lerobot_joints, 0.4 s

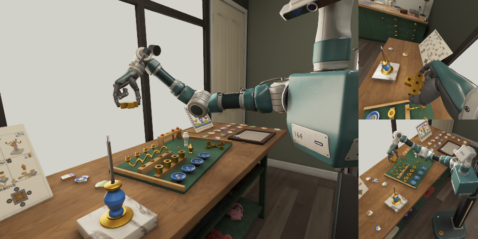R joints 78 40 -24 63 79 -103 -5, 623 -277 326, -18 31 -93, 88 47 -1, 41, tips 15 8 124, 15 85 125, 6 44 63, -10 42 56, -22 41 51. Torso joints 636. Base. Camera 460 490 399, -4 -98 -19, -100 5 -4
{"j1.pos": 78.1, "j2.pos": 40.1, "j3.pos": -23.9, "j4.pos": 63.5, "j5.pos": 78.6, "j6.pos": -103.3, "j7.pos": -5.2, "grip.pos": 43, "thumb_x.pos": 14.8, "thumb_y.pos": 8.2, "thumb_z.pos": 124.3, "index_x.pos": 14.5, "index_y.pos": 84.9, "index_z.pos": 125.1, "middle_x.pos": 6.5, "middle_y.pos": 44.5, "middle_z.pos": 63.0, "ring_x.pos": -10.1, "ring_y.pos": 41.9, "ring_z.pos": 56.3, "little_x.pos": -21.7, "little_y.pos": 41.4, "little_z.pos": 51.0, "t1.pos": 636.1, "forward.pos": 0.0, "left.pos": 0.0, "turn_left.pos": 0.0}

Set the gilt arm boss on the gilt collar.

{"j1.pos": 78.2, "j2.pos": 40.3, "j3.pos": -23.8, "j4.pos": 63.1, "j5.pos": 78.7, "j6.pos": -103.4, "j7.pos": -5.6, "grip.pos": 27, "thumb_x.pos": 16.6, "thumb_y.pos": 35.9, "thumb_z.pos": 120.3, "index_x.pos": 17.2, "index_y.pos": 57.2, "index_z.pos": 121.1, "middle_x.pos": 6.5, "middle_y.pos": 44.5, "middle_z.pos": 63.0, "ring_x.pos": -10.5, "ring_y.pos": 41.4, "ring_z.pos": 56.8, "little_x.pos": -21.1, "little_y.pos": 40.5, "little_z.pos": 51.6, "t1.pos": 636.2, "forward.pos": -32.0, "left.pos": 55.7, "turn_left.pos": 12.1}
